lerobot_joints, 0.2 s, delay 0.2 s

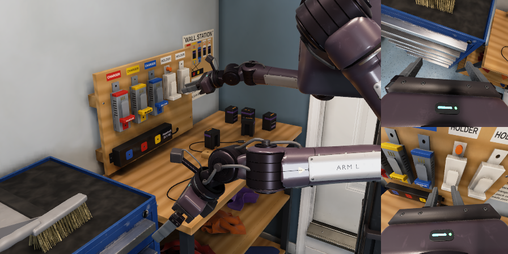R joints -3 23 20 87 -24 -14 12, 611 -464 283, 94 -5 -35, 1 -98 19, 32. L joints -42 3 22 129 -31 -43 22, 364 302 218, 65 -1 -76, 0 -100 1, 110. Torso joints 945. Base. Camera 68 941 719, 33 -87 -37, -94 -34 -3
{"right_j1.pos": -3.2, "right_j2.pos": 23.4, "right_j3.pos": 20.4, "right_j4.pos": 87.3, "right_j5.pos": -24.0, "right_j6.pos": -14.4, "right_j7.pos": 12.0, "right_grip.pos": 29, "left_j1.pos": -42.3, "left_j2.pos": 2.5, "left_j3.pos": 21.7, "left_j4.pos": 129.1, "left_j5.pos": -31.1, "left_j6.pos": -42.5, "left_j7.pos": 22.3, "left_grip.pos": 100, "t1.pos": 944.7, "forward.pos": 0.0, "left.pos": 0.0, "turn_left.pos": 0.0}

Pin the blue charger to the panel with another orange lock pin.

{"right_j1.pos": -4.0, "right_j2.pos": 30.3, "right_j3.pos": 18.0, "right_j4.pos": 86.2, "right_j5.pos": -35.2, "right_j6.pos": -21.4, "right_j7.pos": 14.0, "right_grip.pos": 29, "left_j1.pos": -42.3, "left_j2.pos": 2.6, "left_j3.pos": 21.7, "left_j4.pos": 129.1, "left_j5.pos": -31.1, "left_j6.pos": -42.5, "left_j7.pos": 22.3, "left_grip.pos": 100, "t1.pos": 944.7, "forward.pos": 0.1, "left.pos": 0.0, "turn_left.pos": 0.0}
